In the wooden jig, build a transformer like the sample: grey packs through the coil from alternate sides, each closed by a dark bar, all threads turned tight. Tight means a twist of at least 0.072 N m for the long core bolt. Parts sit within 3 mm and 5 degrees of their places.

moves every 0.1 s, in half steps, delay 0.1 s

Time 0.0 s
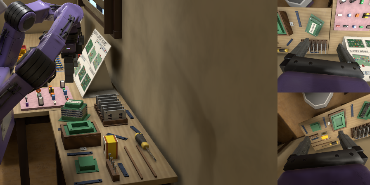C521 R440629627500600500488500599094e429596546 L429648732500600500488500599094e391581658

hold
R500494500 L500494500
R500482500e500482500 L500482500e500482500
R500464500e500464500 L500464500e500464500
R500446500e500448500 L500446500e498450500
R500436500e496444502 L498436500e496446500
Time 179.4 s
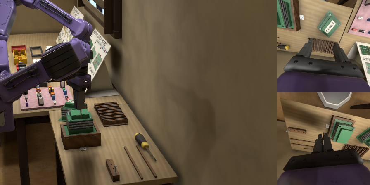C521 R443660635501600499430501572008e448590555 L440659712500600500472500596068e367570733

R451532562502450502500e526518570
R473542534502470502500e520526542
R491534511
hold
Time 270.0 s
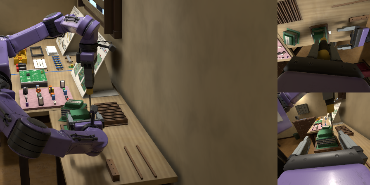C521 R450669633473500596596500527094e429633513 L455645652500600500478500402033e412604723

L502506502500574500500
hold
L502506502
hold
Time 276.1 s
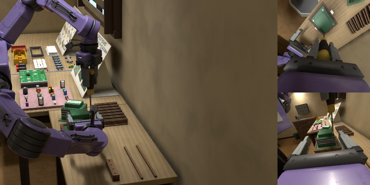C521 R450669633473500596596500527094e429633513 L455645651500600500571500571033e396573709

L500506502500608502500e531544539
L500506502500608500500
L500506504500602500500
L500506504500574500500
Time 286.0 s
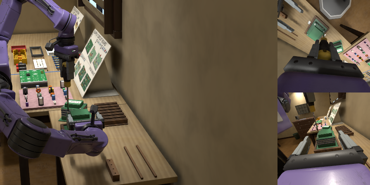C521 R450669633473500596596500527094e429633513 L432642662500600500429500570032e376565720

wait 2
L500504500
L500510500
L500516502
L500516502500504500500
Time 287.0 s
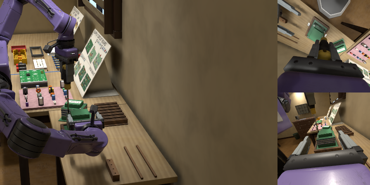C521 R450669633473500596596500527094e429633513 L432644662500600500446500584032e378568723

L500504500500616502500e540550544
L500504502500620502500
L500504502500620502500e539554537
L500504502500622502500
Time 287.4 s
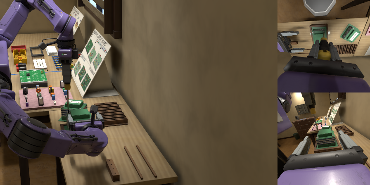C521 R450669633473500596596500527094e429633513 L432644661500600500505500600032e383574728

L500504502500622502500e540554530
L500504500500616500500
L502502500500580500500
L500502500500542500500
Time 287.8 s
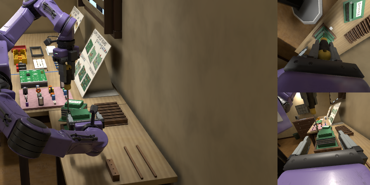C521 R450669633473500596596500527094e429633513 L432644661500600500572500569031e390584734

hold
hold
hold
L500502500500524500500
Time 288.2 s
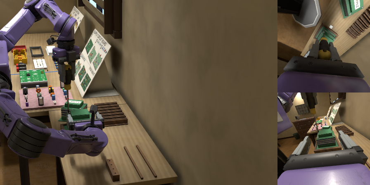C521 R450669633473500596596500527094e429633513 L432644661500600500577500564031e390585734

L500502500500552500500e515526507
L500502500500590500500
L500502500500616500500e533554515
L500502500500634500500
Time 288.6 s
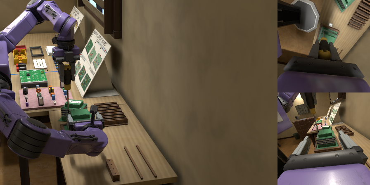C521 R450669633473500596596500527094e429633513 L432644661500600500597500524031e394590736

L500504502500640500500e535566513
L500502502500644500500
L500502502498644500500e532570507
L498502502498644500500
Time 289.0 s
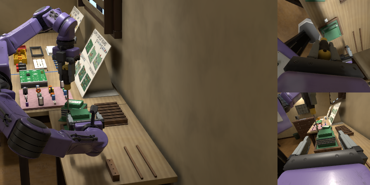C521 R450669633473500596596500527094e429633513 L431644661500600501581500442031e400601738

L498502502500642500500e530570501
L498502502500642500500
L500502502500642502500
L500504502500642502500e525564490
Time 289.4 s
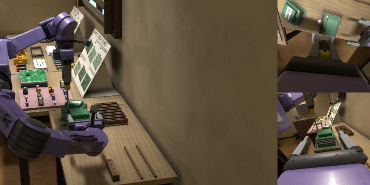C521 R450669633473500596596500527094e429633513 L431644661500600500508500400031e404612738

L500504502500642502500e521552488
L500504502500644500500e513536493
L500504502500636500500e504516498
L500504500500594500500
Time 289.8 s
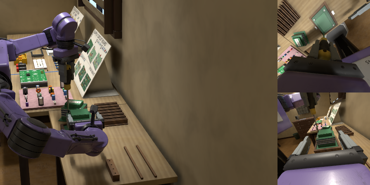C521 R450669633473500596596500527094e429633513 L431644662500600500430500429031e407619736

L500504500500548500500
hold
hold
hold
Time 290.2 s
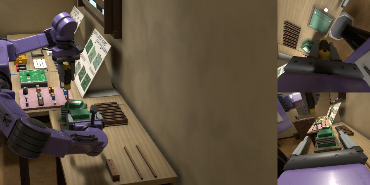C521 R450669633472500596596500528094e429633513 L431644662500600500416500446031e407619736

hold
L500494500
L500488502500490502500
L500486500500450500500
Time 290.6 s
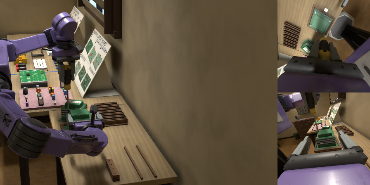C521 R450669633473500596596500527094e429633513 L431644662500600500417500445031e407619736

L500490500500406500500
L498496498500374500500e477440508
L500498500500362500500
L500498500500358500500e471438506
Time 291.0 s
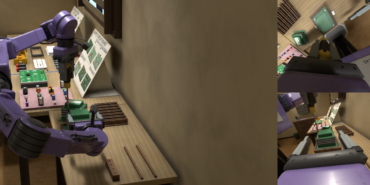C521 R450669633472500596596500527094e429633513 L431643662499600500468500405031e403609738

L500498500500358498500
L500498498500358498500e470438499
L500498498500358498500
L500498500500358500500e468440493
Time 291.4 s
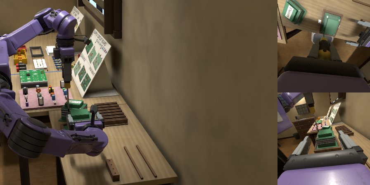C521 R450669633472500596596500528094e429633513 L431643661500600500552500414031e398597738

L500500500500358500500
L500500500500360500500e467442485
L502498500500360500500
L502498500500358500500e464444479
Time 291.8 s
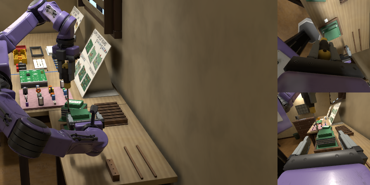C521 R450669633472500596596500528094e430633513 L431643661500600500599500484031e392587735

L502498500500358500500
L500498500500358500500e462444471
L500498500500360500500
L500498502500358500500e459444464
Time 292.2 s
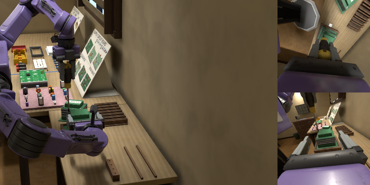C521 R450669633472500596596500528094e429633513 L432643661500600500576500565031e385577730

L500500502500358500500
L500500502500358500500e456448452
L500500500500360500500e458454452
L500500502502360500500e473472468
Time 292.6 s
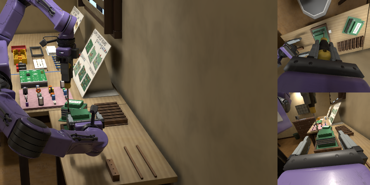C521 R450669633472500596596500528094e430633513 L432643662499600500500500600031e378567722

L500502502502366500500e484482479
L500508502500406500500
L500512502
L500510500
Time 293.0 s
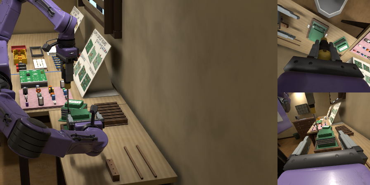C521 R450669633473500596596500527094e429633513 L432644662499600500442500581031e375565719

L500506500500502500500
L500504500502522500500
L500504500500548500500e518518522
L500504500500584500500
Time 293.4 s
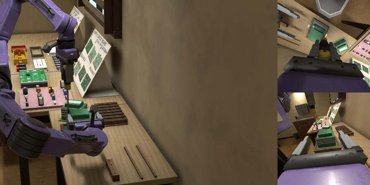C521 R450669633473500596596500527094e429633513 L432644661500600500451500587031e377566720

L500504500500614500500e538546547
L500504502500630500500
L502504502500636500500
L502504502500638500500
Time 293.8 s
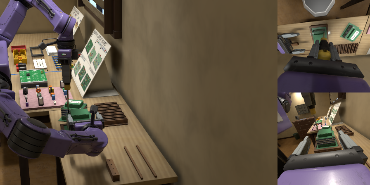C521 R450669633473500596596500527094e429633513 L432644661500600500520500598031e383573728

L500504500500638500500
L500504500500638500500e539556531
L500504500500638500500
L502504502500638500500e540562528
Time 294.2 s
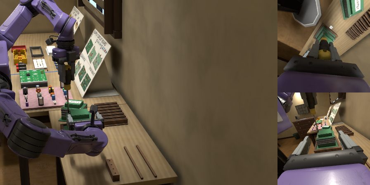C521 R450669633473500596596500527094e429633513 L431644661500600500580500560031e387580732

L500504502498638500500
L500504502498638500500e536564521
L500504502498638500500
L500504500500638500500e535566515
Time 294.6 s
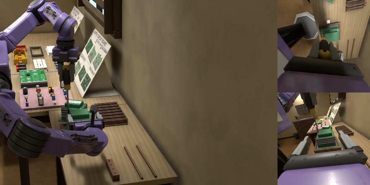C521 R450669633473500596596500527094e429633513 L431644661500600500596500471031e395592737

L500504500498638500500
L500504502498638500500
L500504502498638500500e528566506
L500504502498638500500
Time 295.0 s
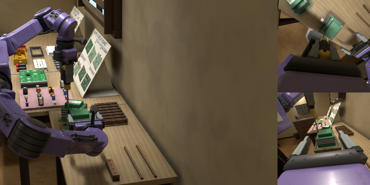C521 R450669633473500596596500527094e429633513 L431644661500600500544501410031e400602738

L500504502498638500500e528570498
L500504502498638500500
L500504502498638500500e527572492
L500504502500638500500
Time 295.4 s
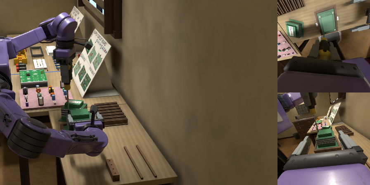C521 R450669633473500596596500527094e429633513 L431644662500600500463500407031e405613737

L502504502500630500500e517548491
L502504500498592500500
L502504500498550500500
hold
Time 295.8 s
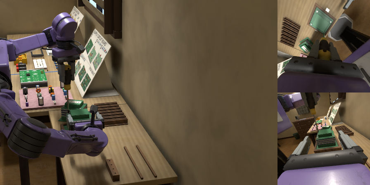C521 R450669633473500596596500527094e429633513 L431644662500600501418500443031e407619736

hold
hold
L500494500
L500488500500492500500
L500486500500452500500
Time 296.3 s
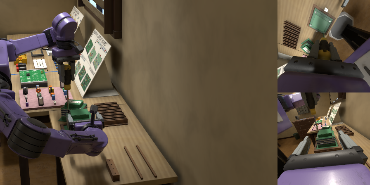C521 R450669633472500596596500528094e429633513 L431644662500600500416500445031e407618736

L500490500500406500500
L498496500500374500500e475442512
L498498500498362500500
L500498500500360500500e471440508
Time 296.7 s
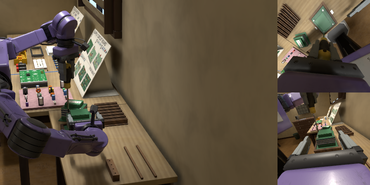C521 R450669633472500596596500528094e429633513 L431643662500600501449500414031e404611737

L500498498500358500500
L500498498500358500500e472440498
L500498498500358498500
L500498500500360500500
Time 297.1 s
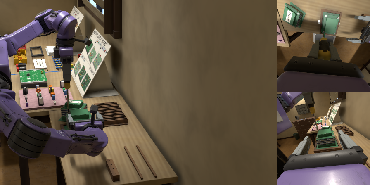C521 R450669633472500596596500528094e429633513 L431643661500600500542500409031e398598738

L502498500500360500500e467438489
L502498500500358500500
L502500500500358500500e467444481
L500500500500358500500
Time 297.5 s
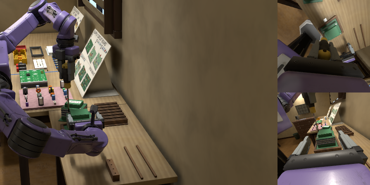C521 R450669633472500596596500528094e430633513 L431643661500600500596500473031e392587735

L500498500500358500500e464444475
L500498500500358500500
L502498500500358500500e463444467
L502498500500358500500
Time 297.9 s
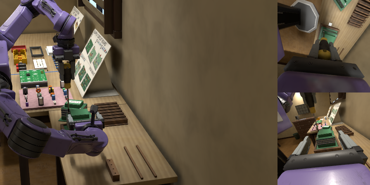C521 R450669633472500596596500528094e430633513 L432643661500600500583500556031e385576730

L500498502500360500500e458446456
L500498502500360500500
L500500502500360500500e460454452
L500500502500358500500e471468461
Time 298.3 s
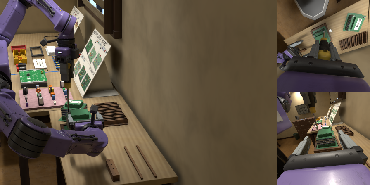C521 R450669633472500596596500528094e430633513 L432643662500600500511500599031e377567722

L500504502500366500500e484484479
L500510502500406500500
L500512500
L500510500500486500500
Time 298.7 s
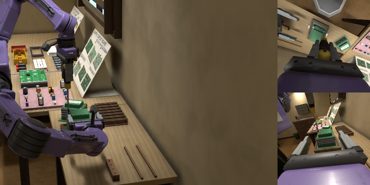C521 R450669633472500596596500528094e429633513 L432644662500600500444500583031e375564719

L500506500500502500500
L500504502500522500500e511512513
L500504500500550500500
L500504500500584500500e531534539
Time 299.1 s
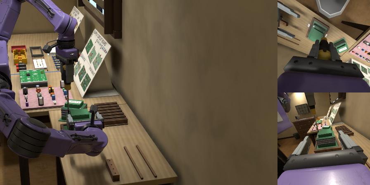C521 R450669633473500596596500527094e429633513 L432644662500600500447500585031e376566720

L500504500500614500500
L500504502500630500500
L500504502500636500500
L500504502500638500500
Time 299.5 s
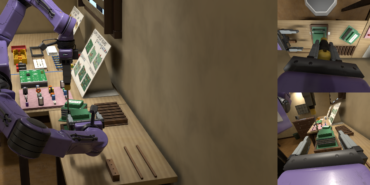C521 R450669633473500596596500527094e429633513 L432644661500600500500500600031e381571726

L500504500500638500500e541554534
L500504500500638500500
L500504502500638500500e542562530
L500504502500638500500
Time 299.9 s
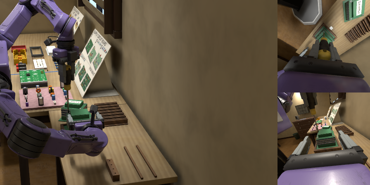C521 R450669633473500596596500527094e429633513 L431644661500600500580500560031e389582733

L500504502500640500500e538564525
L500504502500640500500
L500504502500638500500e535564517
L500504502498638500500
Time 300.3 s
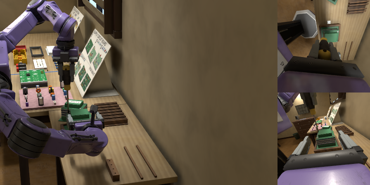C521 R450669633473500596596500527094e429633513 L431644661499600501598501481031e395592737

L500504502498638500500e531566513
L500504502498638500500
L500504502498638500500e530568507
L500504502498638500500
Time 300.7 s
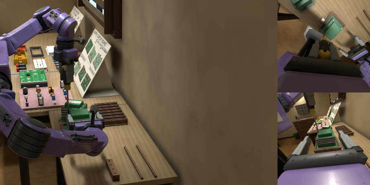C521 R450669633473500596596500527094e429633513 L431644661500600501553501415031e400602738

L500504502498638500500e528570500
L500504502498638500500
L500504502498640500500e527572492
L502504502500640500500
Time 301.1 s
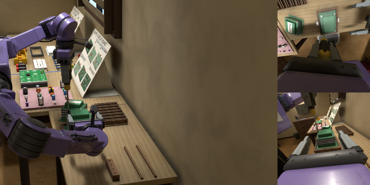C521 R450669633473500596596500527094e429633513 L431644662500600500473500404031e405613738

L502504502500632500500e517550491
L502504502498592500500
L502504502498548500500
hold
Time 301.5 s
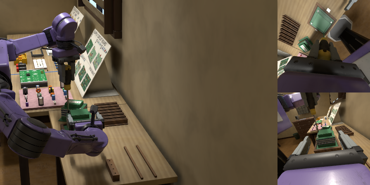C521 R450669633473500596596500527094e429633513 L431645662500600500419500442031e407619736

hold
hold
L500496500
L500488500500494500500
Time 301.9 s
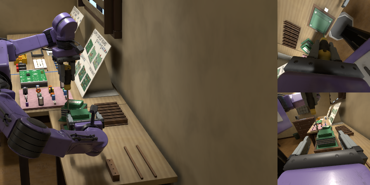C521 R450669633473500596596500527094e429633513 L431645662500600500417500445031e407619736

L500486500500454500500
L498488500500408500500
L498496500500374500500e475440510
L498498498500362500500
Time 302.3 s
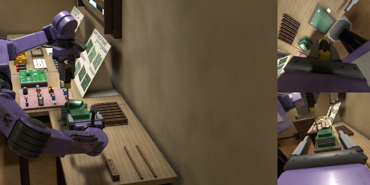C521 R450669633472500596596500528094e429633513 L431643662500600500440500420031e404612737

L500498500500358500500e471438506
L500498498500358500500
L500498498500358498500e470438499
L500498498500358498500
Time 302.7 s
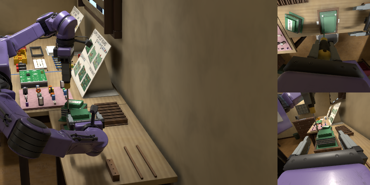C521 R450669633472500596596500528094e429633513 L431643662499600500521500402031e399600738

L500498500500358500500e469440491
L500498500500360500500
L502498500500360500500e467442485
L502500498500358500500
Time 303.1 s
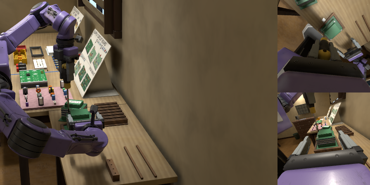C521 R450669633472500596596500528094e429633513 L431643661500600500588500453031e393589736

L502500498500358500500e466442477
L502498500500358500500
L500498502500360500500e462444471
L500498502500358500500
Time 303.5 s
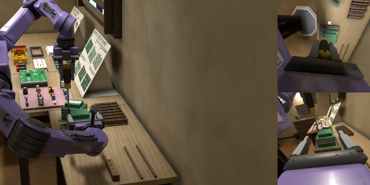C521 R450669633472500596596500528094e429633513 L432643661500600500593500537031e387579732

L500500502500358500500e461446463
L502498500500358500500
L502498500500360500500e458448452
L500498502500358500500e458454452
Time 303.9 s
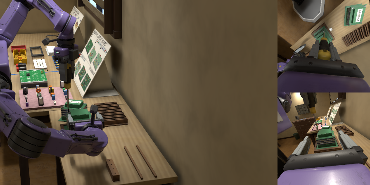C521 R450669633472500596596500528094e430633513 L432643661500600500532500595031e379569724

L500500502500358500500e469468463
L500504502500366500500e482482476
L500510502500408500500
L500512502500454500500
